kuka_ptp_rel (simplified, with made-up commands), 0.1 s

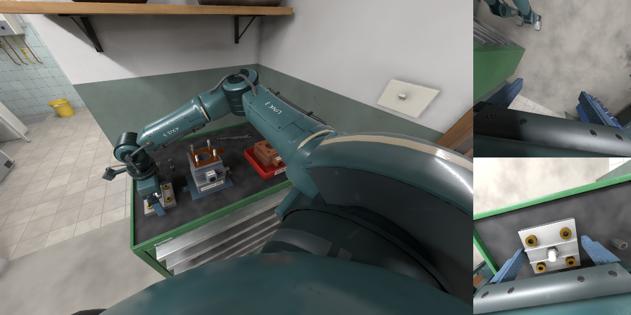R joints 97 24 -114 91 -84 69 -6, 483 -97 15, 1 0 -100, 94 -34 1, 110. L joints 1 116 14 106 119 -96 21, 351 416 275, 0 0 -100, 0 100 0, 110. Torso joints 488. Base. Head -46 42. Camera 88 -60 463, 52 -53 -67, -72 -70 0

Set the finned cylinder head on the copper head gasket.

R: PTP_REL {A1 -0.03, A2 -0.04, A3 -0.01, A4 -0.07, A5 0.00, A6 0.01, A7 -0.02}
R: GRIP(69.6)
